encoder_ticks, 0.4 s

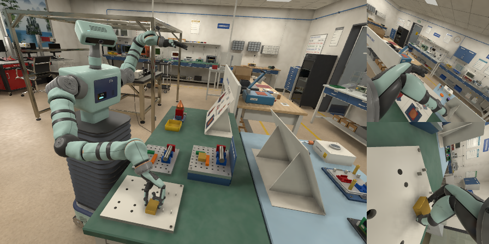R joints 43 41 -17 73 38 -77 20, 641 -418 29, 8 -50 -86, 99 15 0, 20, tips 12 16 105, 12 61 106, 6 36 63. L joints 23 136 23 125 -125 73 -39, 447 271 533, 88 -37 -28, -39 -92 0, 81, tips 13 10 103, 18 -89 104, 3 -89 105. Torso joints 260. Base. Camera 858 -808 548, -29 87 -41, 94 34 7
2535,2513,1859,2881,2481,1176,2275,20,12,16,105,12,61,106,6,36,63,2314,3593,2307,3469,622,2879,1607,81,13,10,103,18,-89,104,3,-89,105,260,0,0,2048

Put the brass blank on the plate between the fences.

2538,2515,1862,2887,2487,1166,2276,4,15,30,102,15,46,102,6,36,57,2316,3592,2307,3470,622,2880,1607,81,13,10,103,18,-89,104,3,-89,105,260,0,0,2048
